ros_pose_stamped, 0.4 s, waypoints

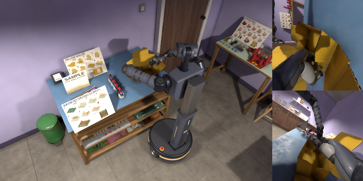R 534 -89 955, -2 52 -85, 15 85 51, 37, tips 76 84 85, 25 137 105, 3 135 117, -17 114 118, -35 83 105. L 632 127 861, 60 0 -80, 28 94 21, 0, tips 22 -36 106, 19 -51 107, 7 -46 62, -10 -43 56, -22 -42 51. Base. Camera -803 984 2397, 58 -35 -74, -52 -85 0
right_pose: {position: {x: 0.5336, y: -0.0894, z: 0.9545}, orientation: {x: -0.068, y: -0.960, z: -0.270, w: 0.031}}
right_gripper: {position: 0.0368}
right_thumb: {thumb_x: 0.0763, thumb_y: 0.0838, thumb_z: 0.0851}
right_index: {index_x: 0.0250, index_y: 0.1367, index_z: 0.1047}
right_middle: {middle_x: 0.0035, middle_y: 0.1346, middle_z: 0.1169}
right_ring: {ring_x: -0.0173, ring_y: 0.1143, ring_z: 0.1181}
right_little: {little_x: -0.0350, little_y: 0.0828, little_z: 0.1054}
left_pose: {position: {x: 0.6316, y: 0.1267, z: 0.8615}, orientation: {x: 0.167, y: 0.933, z: 0.056, w: 0.314}}
left_gripper: {position: 0.0000}
left_thumb: {thumb_x: 0.0215, thumb_y: -0.0359, thumb_z: 0.1060}
left_index: {index_x: 0.0193, index_y: -0.0507, index_z: 0.1074}
left_middle: {middle_x: 0.0067, middle_y: -0.0456, middle_z: 0.0621}
left_ring: {ring_x: -0.0099, ring_y: -0.0429, ring_z: 0.0561}
left_little: {little_x: -0.0219, little_y: -0.0422, little_z: 0.0508}
base: {forward: 0.0000, left: 0.0000, turn_left: 0.000}

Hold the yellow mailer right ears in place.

right_pose: {position: {x: 0.5368, y: -0.0894, z: 0.9475}, orientation: {x: -0.066, y: -0.960, z: -0.270, w: 0.025}}
right_gripper: {position: 0.0270}
right_thumb: {thumb_x: 0.0560, thumb_y: 0.1041, thumb_z: 0.0748}
right_index: {index_x: 0.0270, index_y: 0.1417, index_z: 0.0987}
right_middle: {middle_x: 0.0048, middle_y: 0.1533, middle_z: 0.1016}
right_ring: {ring_x: -0.0178, ring_y: 0.1453, ring_z: 0.0979}
right_little: {little_x: -0.0403, little_y: 0.1229, little_z: 0.0850}
left_pose: {position: {x: 0.6309, y: 0.1261, z: 0.8523}, orientation: {x: 0.171, y: 0.934, z: 0.056, w: 0.310}}
left_thumb: {thumb_x: 0.0202, thumb_y: -0.0541, thumb_z: 0.0953}
left_index: {index_x: 0.0231, index_y: -0.0347, index_z: 0.0959}
left_middle: {middle_x: 0.0067, middle_y: -0.0455, middle_z: 0.0627}
left_ring: {ring_x: -0.0100, ring_y: -0.0432, ring_z: 0.0560}
left_little: {little_x: -0.0212, little_y: -0.0414, little_z: 0.0514}
